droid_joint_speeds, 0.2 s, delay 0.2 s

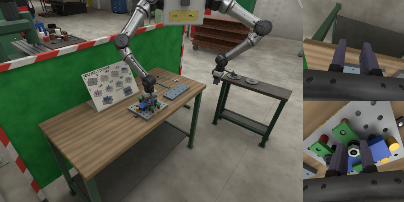R joints 43 38 -92 77 55 -53 -151, 430 -255 975, 1 1 -100, 39 -92 0, 26. L joints 55 54 -123 115 34 -52 -39, 250 279 1040, 0 0 -100, 79 -62 0, 28. Torso joints 728. Base. Camera 1514 -259 1739, -82 1 -57, 2 100 -1

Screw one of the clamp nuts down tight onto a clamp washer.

[0.00, 0.00, 0.00, 0.00, 0.00, 0.00, 0.00, 1.00, 0.00, 0.00, 0.00, 0.00, 0.00, 0.00, 0.00, 0.70, 0.000, 0.000, 0.000, 0.00]
